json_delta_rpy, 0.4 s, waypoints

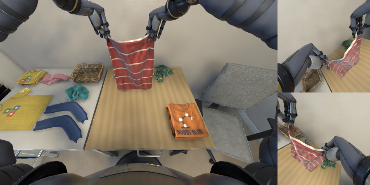R 574 -47 1218, 10 24 -97, 95 27 17, 0, tips 14 47 124, 22 53 126, 3 51 126, -13 47 121, -27 49 109. L 573 139 1232, 12 -21 -97, -95 27 -18, 0, tips 15 -43 124, 22 -50 126, 5 -47 125, -12 -47 122, -28 -49 109. Base. Head 0 52. Camera 125 0 1407, 61 0 -79, 0 -100 0

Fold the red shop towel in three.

{"right": {"position": {"x": 3.4, "y": -0.9, "z": 5.2}, "rotation": {"roll": -1.8, "pitch": -0.8, "yaw": -0.3}, "thumb": {"thumb_x": 5.5, "thumb_y": 34.6, "thumb_z": -20.6}, "index": {"index_x": -3.7, "index_y": -22.6, "index_z": -11.3}, "middle": {"middle_x": 1.9, "middle_y": -11.5, "middle_z": -6.1}, "ring": {"ring_x": 0.0, "ring_y": 0.1, "ring_z": 0.1}, "little": {"little_x": 0.0, "little_y": -0.1, "little_z": 0.0}}, "left": {"position": {"x": 1.2, "y": 1.1, "z": -1.2}, "rotation": {"roll": 0.0, "pitch": 0.5, "yaw": 2.0}, "thumb": {"thumb_x": 5.6, "thumb_y": -35.6, "thumb_z": -21.3}, "index": {"index_x": -3.4, "index_y": 21.5, "index_z": -10.9}, "middle": {"middle_x": -0.3, "middle_y": 9.9, "middle_z": -6.3}, "ring": {"ring_x": 0.0, "ring_y": -0.7, "ring_z": 0.0}, "little": {"little_x": 0.2, "little_y": -0.4, "little_z": 0.0}}, "head": {"pan": -0.1, "tilt": 0.0}}
